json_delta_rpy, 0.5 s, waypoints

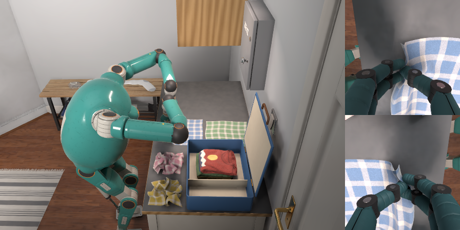R 347 -9 49, -6 2 -100, -99 13 6, 0, tips 0 -1 144, 12 7 147, -12 1 143. L 369 146 49, -6 2 -100, 99 -14 -6, 0, tips 0 5 145, 12 -4 147, -12 -5 147. Base. Camera 321 -1368 1187, 3 80 -59, 100 -7 -4

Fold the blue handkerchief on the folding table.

{"right": {"position": {"x": 38.1, "y": -5.2, "z": 18.0}, "rotation": {"roll": 1.4, "pitch": 10.8, "yaw": 0.2}, "thumb": {"thumb_x": 0.0, "thumb_y": 29.1, "thumb_z": -22.4}, "index": {"index_x": 0.0, "index_y": -27.4, "index_z": -15.4}, "middle": {"middle_x": 0.0, "middle_y": -16.7, "middle_z": -9.9}}, "left": {"position": {"x": 37.4, "y": -5.6, "z": 18.8}, "rotation": {"roll": 1.5, "pitch": 11.1, "yaw": 0.1}, "thumb": {"thumb_x": 0.0, "thumb_y": -20.3, "thumb_z": -12.1}, "index": {"index_x": 0.0, "index_y": 17.1, "index_z": -8.6}, "middle": {"middle_x": 0.0, "middle_y": 16.9, "middle_z": -8.9}}}
